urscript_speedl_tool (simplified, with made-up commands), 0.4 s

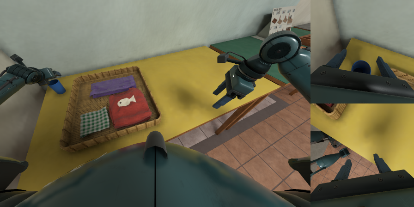R 246 308 285, -24 97 9, 35 0 94, 66. L -606 361 500, -42 57 71, 85 -2 52, 90. Base. Head 0 50. Camera 458, 0 77 64, 100 0 0

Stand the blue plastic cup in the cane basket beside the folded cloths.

right: speedl(in_tool([0.000, 0.000, 0.000, 0.00, 0.00, 0.00]), a=5)
right: rq_move(101)
left: speedl(in_tool([-0.020, 0.001, 0.001, 0.06, -0.25, -0.06]), a=5)
left: rq_move(46)
set_base([0.000, 0.000, 0.000])
set_head([0.00, 0.00])
